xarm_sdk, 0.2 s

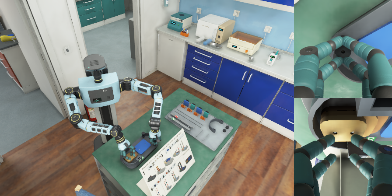R 626 121 80, 51 31 -81, -52 85 0, 24, tips 19 -20 131, 19 20 131, -19 20 131, -19 -20 131. L 554 327 83, 0 0 -100, -3 -100 0, 0, tips 19 5 130, 19 -6 131, -19 -6 131, -19 6 130. Base. Camera 1374 34 1314, -71 20 -67, 28 96 -1
right.set_servo_cartesian([625.5, 121.5, 79.6, -179.8, 36.3, -148.5])
right.set_gripper_position(179)
right.move_thumb(18.7, -19.8, 131.1)
right.move_index(18.6, 19.9, 131.0)
right.move_middle(-18.6, 19.8, 131.2)
right.move_ring(-18.6, -19.8, 131.2)
left.set_servo_cartesian([554.2, 327.4, 83.3, -179.8, 0.0, -1.9])
left.set_gripper_position(0)
left.move_thumb(19.1, 5.3, 130.3)
left.move_index(18.6, -6.3, 130.9)
left.move_middle(-18.6, -6.0, 130.6)
left.move_ring(-18.6, 6.4, 130.5)
base.move(0.0, 0.0, 0.0)

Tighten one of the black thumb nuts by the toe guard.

right.set_servo_cartesian([625.7, 121.4, 73.8, -179.9, 36.1, -148.6])
right.set_gripper_position(213)
right.move_thumb(19.7, -21.9, 132.0)
right.move_index(18.6, 22.2, 132.0)
right.move_middle(-18.6, 20.1, 131.3)
right.move_ring(-18.6, -20.1, 131.3)
left.set_servo_cartesian([555.1, 327.4, 82.8, -179.9, 0.0, -39.7])
left.move_thumb(18.1, -4.4, 125.5)
left.move_index(18.6, 9.7, 123.0)
left.move_middle(-18.6, 8.8, 123.3)
left.move_ring(-18.6, -8.0, 123.2)
base.move(-0.1, 0.0, 0.0)
